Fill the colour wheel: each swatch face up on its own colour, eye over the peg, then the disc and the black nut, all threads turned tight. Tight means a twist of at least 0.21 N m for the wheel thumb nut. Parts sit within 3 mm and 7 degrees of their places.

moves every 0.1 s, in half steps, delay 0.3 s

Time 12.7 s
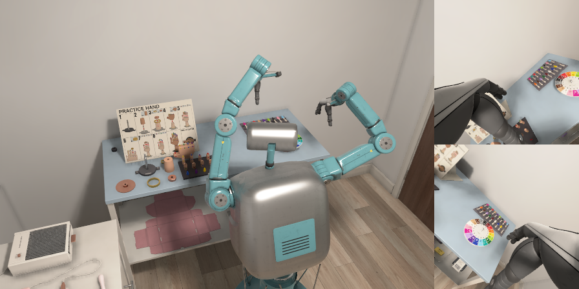C536 R628734626500600500469500595096t515488623i521606624m504606625e678732567 L536693611500600500530500405096t515512623i521394624m504394625e504696554

hold
Lm500502500
Li498500500m500519499
Li496500500m500544485
Li495500500m501555462
Lm502541456
Li498500500
Lm501504487
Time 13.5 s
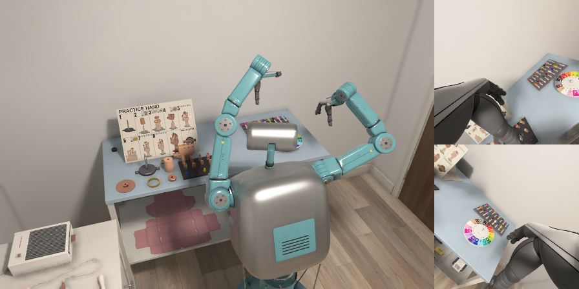C536 R628734626500600500469500595096t515488623i521606624m504606625e678732567 L536693611500600500530500405086t515512623i518395624m504427618e504696554

Lm501501493
Lm500500495
Rm500498500
Ri498500500m500481499
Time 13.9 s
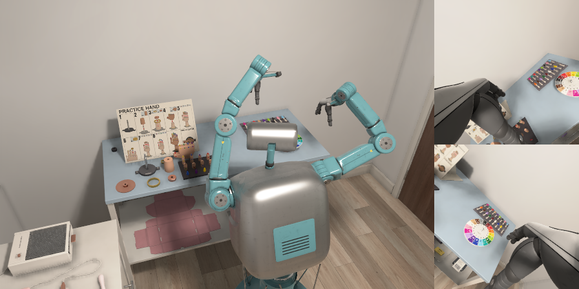C536 R628734626500600500469500595096t515488623i521606624m504606625e678732567 L536693611500600500530500405071t515512623i516395624m506456579e504696554

Ri496500500m500456485
Ri495500500m501445462
Rm502459456
Ri498500500
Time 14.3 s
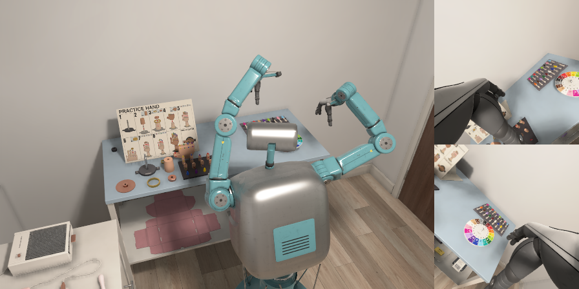C536 R628734626500600500469500595096t515488623i520606624m504594625e678732567 L536693611500600500530500405072t515512623i516394624m506456574e504696554

Rm501496487
Rm501498493
Rm500500495
R501492498 L501492498e502494496
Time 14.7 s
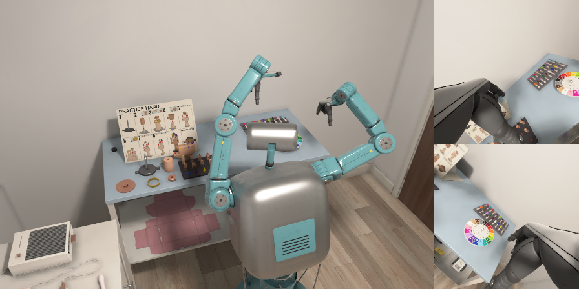C536 R628734626500600500469500595071t515488623i516604624m506544580e678732567 L536693611500600500530500405072t515512623i516394624m506456574e504696553

R502478496e501470480 L503476495e506480492
R501462494502500501500e501448471 L502462492502500501500e513468488
R500456496e499440470 L501456494e517466489
R499464502e498442477 L500466504e517470493
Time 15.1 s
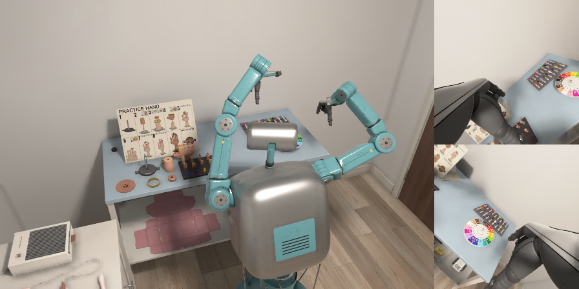C536 R628733626500600500469500595072t515488623i516605624m506544575e678732567 L536692611500600500530500405072t515512623i516394624m506456574e505695553

R499480506498500499500e498458486 L499480511498500499500e512480499
R499496506e498482495 L497496510e505496503
hold
hold
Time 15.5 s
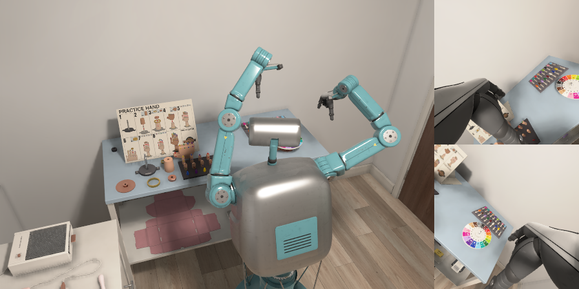C536 R628724625500600501469499595072t515488623i516605624m506544574e678719561 L536684610500600500530500405072t515512623i516394624m506456574e508689551

hold
hold
R516512508t500505501i500496501 L495520506500512500500t500495501i500504501
R535528520t500510501i499490501 L490546515500526500500t500490501i500510501e400510529
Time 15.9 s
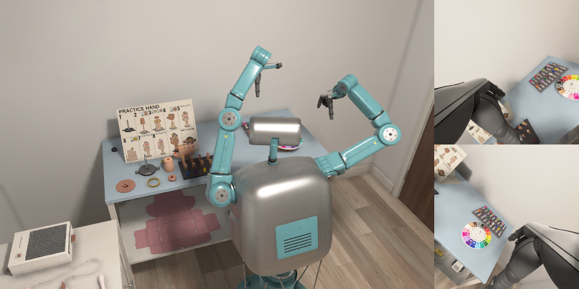C536 R628724626500600500469500595072t515488623i516605624m506544574e677717561 L536684611500600500530500405072t515512623i516394624m506456574e509688551

R553544532t500512501i500489501 L481574524500538500500t500488501i500511501e374522530
R569554536t500511499i500487496 L480592526498548499500t500489499i499513496e374540535
R583562540t500511494i500487489 L479608528498558499500t500489494i500513489e380564542
R588566547t500512487i501486483 L476616533498564499500t500488487i501514483
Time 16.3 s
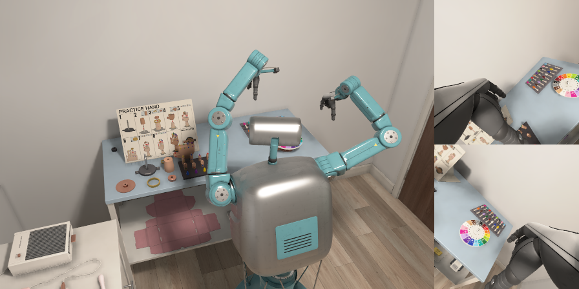C536 R633728629500600500469500595060t515495624i515598625m506544574e679721562 L535690613500600500518501402060t515505624i516402625m506456574e499689555

R587572549t501511484i501489487e479626572 L473622536498566499500t500489484i501511487
R590574548t501509488i501490493e482594536 L473622536498566499500t501491488i501510493
R595576547499502497500t501511493i501490498e489564508 L474622534500566500500t501489493i501510498e437612535
R596572545t500510498i501489500e493542501 L476620533501566498500t501490498i501511500e453612530
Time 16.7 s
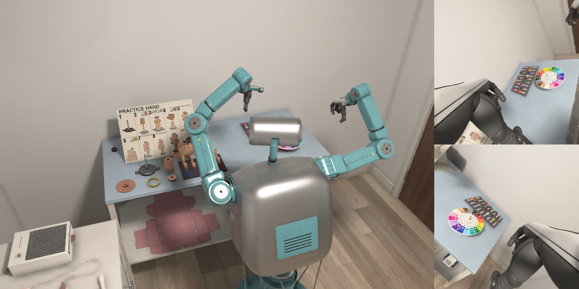C536 R651741638499600501469499595035t516511616i516579611m506544574e681744573 L530713619499600500476500403035t516489616i516421611m506456574e474701563

R587570545t501511499i501495500e495528502 L475626536498566499500t501489499i501505500e468608524
R577560539t501508500i501495500 L473624536498566499500t501492500i501505500e482596518
R553538525t501506500 L476610530500562500500
R524514510t500499500i500499500 L479596528502554501500t500501500i500501500
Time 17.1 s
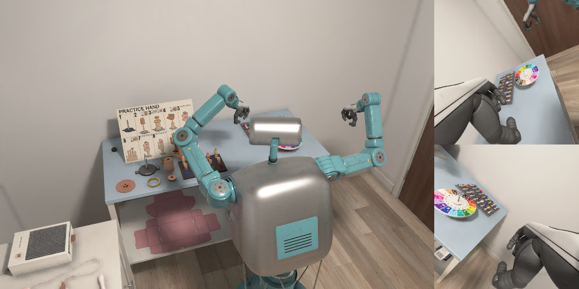C536 R670757648499600500470500595017t517523607i517567608m506544574e678760578 L525740627500600500433500426017t517477607i517433608m506456574e460725570

R507502504t500499499i501494498m500500499 L487566520500536500500t500501499i501506498m500500499
Rt500498500i500499500m501500500 L494530508500516500500t500501500i500501500m501500500
Rt500501499i500498499 Lt500499499i500502499
Rt500507498i500495498m500500498 Lt500493498i500505498m500500498
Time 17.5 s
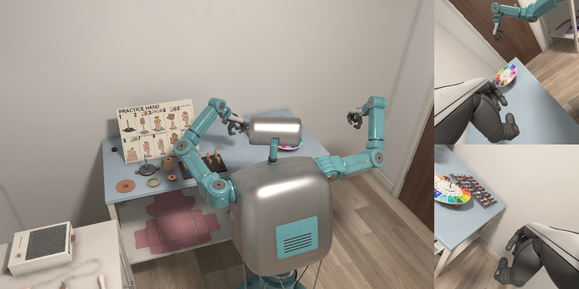C536 R679764652499600500470500595010t518529607i518564608m506544574e677762578 L520762633500600500408500460010t518472607i518436608m506456574e458742574

Rt500502500i499501500m499500500 Lt500498500i499499500m499500500
Rt500502500i500499500 Lt500498500i500501500 B502497500
Rt500499501i499504501 Lt500501501i499496502 B506489500
Ri500502501m500500501 Lm500500501 B513479499
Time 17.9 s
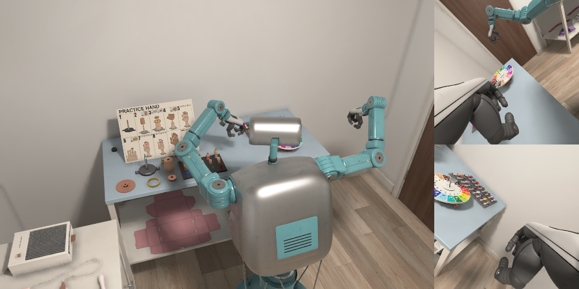C536 R679764652500600500470500595005t518531605i518559606m506544573e677762578 L520764634500600500407500464005t518469605i518441606m507456573e459745574

R504504502 B519468499
B524460498
B528453498
B531449498
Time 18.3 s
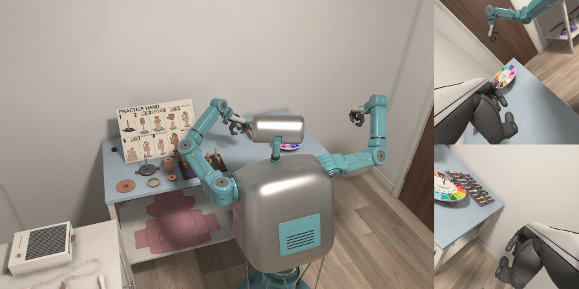C536 R684764657500600500470500595006t518531606i518562607m506544574e681762582 L524764639500600501407500464006t518469606i518437608m506456574e463745578

B532446499
B532446498
B531448498
B528453498
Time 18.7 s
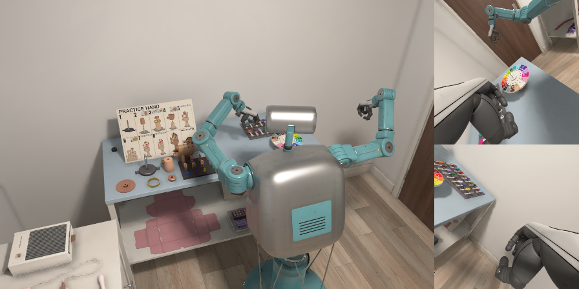C536 R701764675500600500470500596006t518531606i518563608m506544574e697762599 L542764658500600500407500464007t518469606i518437608m506456574e478745596

B524459499
B520467499
B515476499
B508487499
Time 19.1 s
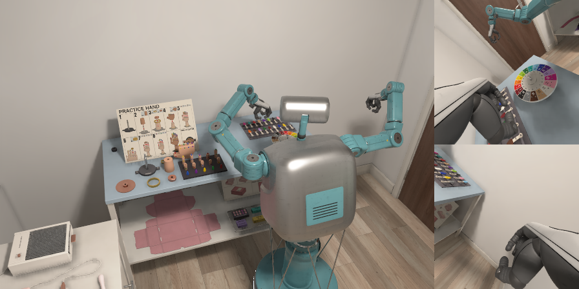C536 R720764694500600500471500596006t518531606i518563608m506544574e715762618 L560764678500600500407500465007t518469606i518437608m506456574e497745617

hold
hold
hold
hold
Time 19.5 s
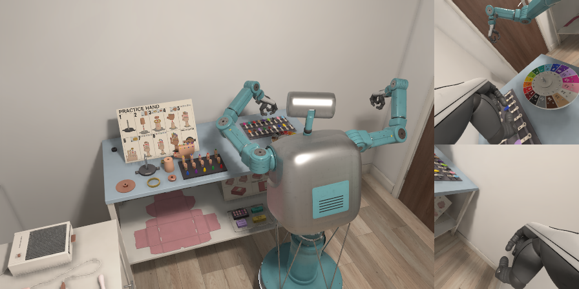C536 R727764702500600500471500596006t518531606i518563608m506544574e724762627 L568764686500600500406500465007t518469606i518437608m506456574e506745627

hold
hold
L489514508
L479530519
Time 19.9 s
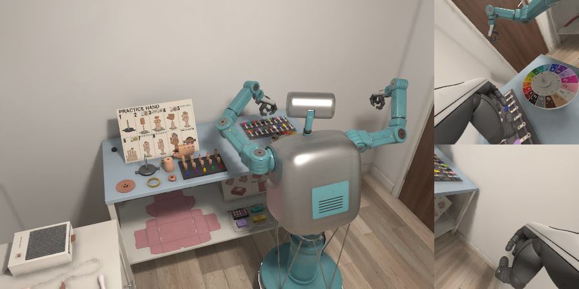C536 R727764701500600500471500596006t518531606i518563608m506544574e724762627 L567764685500600500406500465007t518469606i518437608m506456574e506745627

L463556533
L454576542
L452592541
L459596535
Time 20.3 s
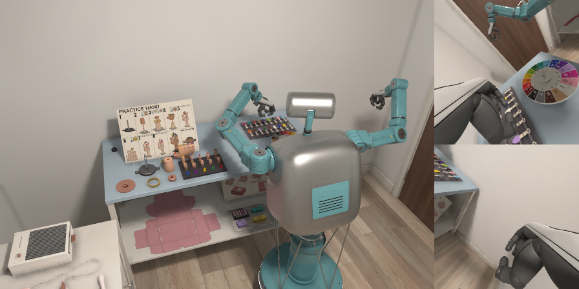C536 R727764701500600500471500596006t518531606i518563608m506544574e724762627 L564768688500600500406500465007t518469606i518437608m506456574e505747627

L473590522
L487578512
L495556504e499520497
L499534502
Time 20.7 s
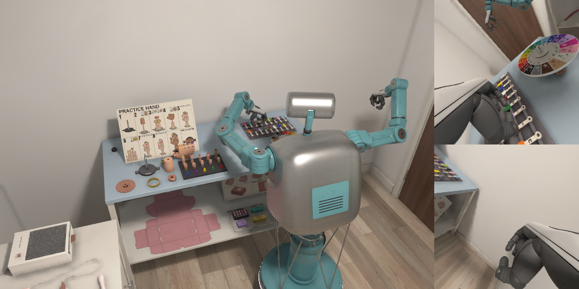C536 R727764701500600500471500596006t518531606i518563608m506544574e724762627 L555788696500600500406500465007t518469606i518437608m506456574e506756627

L500512500
hold
L500500500
hold
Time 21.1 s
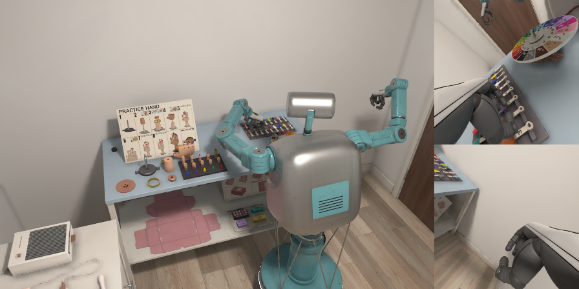C536 R727764701500600500471500596006t518531606i518563608m506544574e724762627 L554798697500600500406500465007t518469606i518437608m506456574e506761626

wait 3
L498510499
L496520498499500502500
L498522499
L500518500
hold
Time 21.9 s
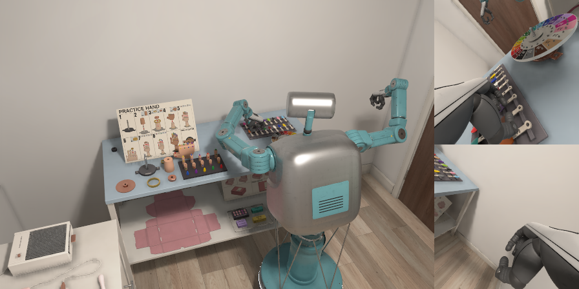C536 R727764701500600500471500596006t518531606i518563608m506544574e724762627 L554799697500600500406500465007t518469606i518437608m506456574e506762626

hold
L500500500
hold
Lt500498501i500503500
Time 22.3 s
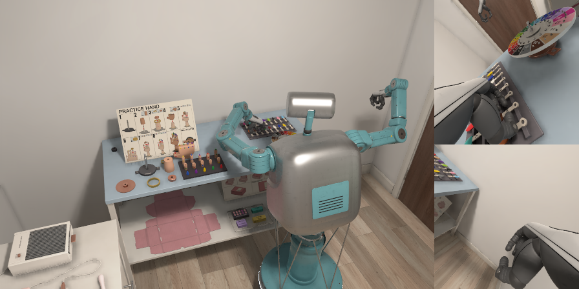C536 R727764701500600500471500596006t518531606i518563608m506544574e724762627 L554802696499600500406499465007t518469606i518437608m506456574e506763625

Lt500495500i501505500
Li501505500
Li501506500
Li500505500
Lt500499500i500505499
Lt500499500i501505499
Lt500502500i500502499
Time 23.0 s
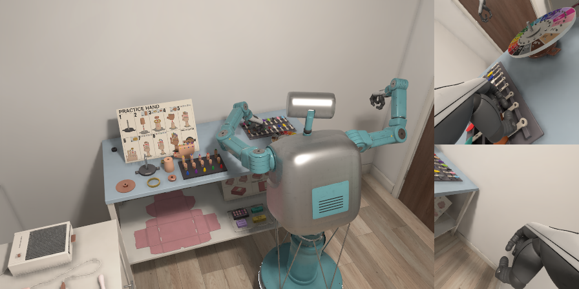C536 R727764701500600500471500596006t518531606i518563608m506544574e724762627 L554802696500600500406500465000t518464606i519442608m506457574e506763625

L500498500t500500499m500500498
L500488500m500500497
L500470500t500497498i500502499m500500497
L504440497500490500500m500500497
